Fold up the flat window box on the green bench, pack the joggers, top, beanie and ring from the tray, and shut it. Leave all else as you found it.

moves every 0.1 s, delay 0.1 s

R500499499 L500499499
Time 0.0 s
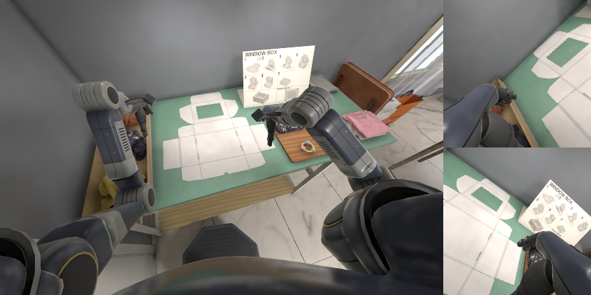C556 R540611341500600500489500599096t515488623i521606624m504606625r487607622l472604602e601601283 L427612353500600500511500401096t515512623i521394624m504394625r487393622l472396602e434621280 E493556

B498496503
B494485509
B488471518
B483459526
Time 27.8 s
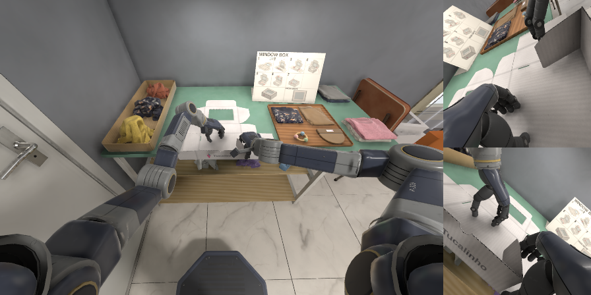C549 R524634362496597524483476596066t515506624i521587626m504587625r488588622l472589608e602573295 L491645390501600501413501451047t516478623i521418625m504416625r487412622l473412609e451604305 E500549

Lt500511501
Lt499511501i500496500m500499500
hold
Lm500499500
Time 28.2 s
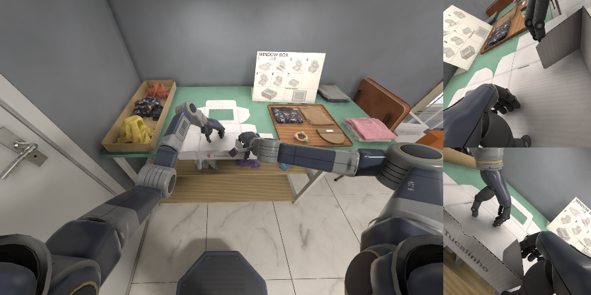C549 R524634362496597524483476596066t515506624i521587625m504587625r488588622l472589608e602573295 L491645390500600501413501451053t515483624i521416625m504414625r487412622l473411609e451603305 E500549

R499500500 Lt500509500
hold
hold
Li500499500
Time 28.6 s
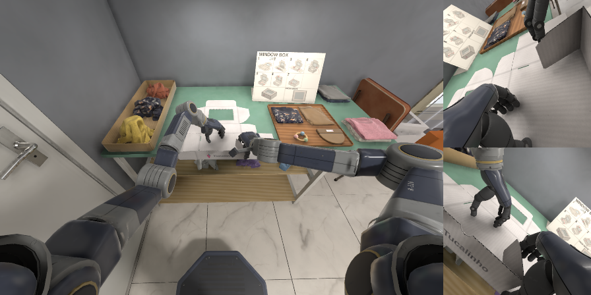C549 R524634362496597524483476596066t515506624i521587625m504587625r488588622l472589608e602573295 L491645390500600501413501451059t515487624i521414625m504413625r487412622l473411609e451603305 E500549

hold
Rt500504500i500496500m500496500r500496500l500493501 Lt500505500
R497500499498499499500t500512500i500488500m500488500r500488500l500486501
R494500499496498499500t500512500i500488500m500488500r500488500l500487500
R493499498496498499500t500511500i500488500m500488500r500488500l500489500 Lt500505501
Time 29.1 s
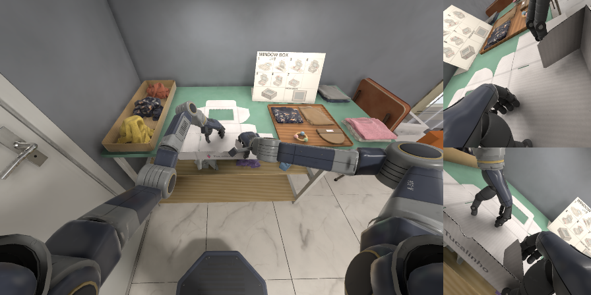C549 R523634362496598521481479596048t515514625i521578626m504577626r488578622l472576609e601572296 L490645390500600501413501451060t515488624i521414625m504413625r487412622l473411609e451604305 E500549

R494498498496498499500t500497500i500488500m500488500r500488500l500488500
R494499499495498498500i500487500m500487500r500487500l501488500
R493499499495498498500t501500500i500499500l501496500
R493499498495497499500t501508499i500501499m500503499r500498500
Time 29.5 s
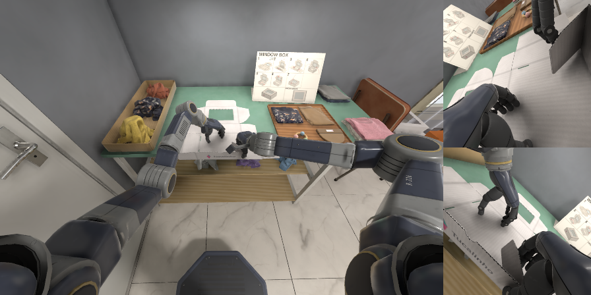C549 R520634361498599514478486597036t515513625i521565626m504562626r488563622l473564609e599568299 L490645390500600501413500451060t515488624i521414625m504413625r487412622l473411609e451603305 E500549

R493499498495497499500i500502499
R493499498495498499500t500508499i500495499m500502499r500501500e492489507
R493498499495498499500m500498500r500498500l500497500e491491507
R493499498495498498500e493492506
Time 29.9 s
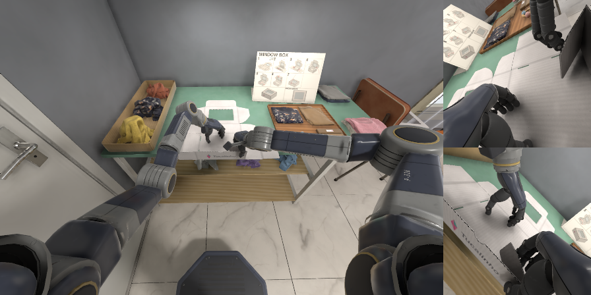C549 R518634360499600506474494596029t515521624i521564625m504566625r488563622l473565609e596565301 L491645390500600501413500451060t515488624i521414625m504413625r487412622l473411609e451603305 E500549

R494499498495498498500t500504500i500498500m500498500r500497500
R494499498496497499500t500504500l500498500
R493499499496497499500t500504500i500499500m500498500r500498500
R493499499495498499500i500498500r500498500l500498500
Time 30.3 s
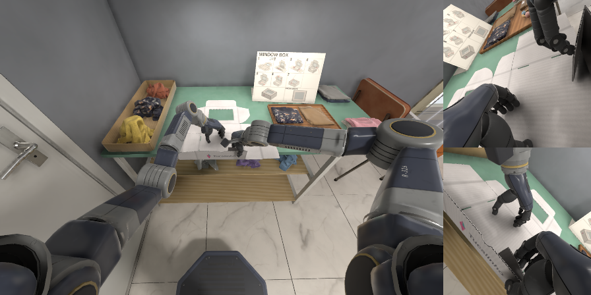C549 R515634359501600499470501595024t515524624i521563625m504564625r488560622l473562609e593562303 L491645390500600501413500451060t515488624i521414625m504413625r487412622l473411609e451603305 E500549

R494499498496498499500t500504500i500498500m500498500r500498500l500498500
R497499499498499499500t500504499i500497500m500498500r500498500l500498500
Rt500504499m500498500r500498500l500498500
Rt500504499i500497499m500497500r500497500l500498500
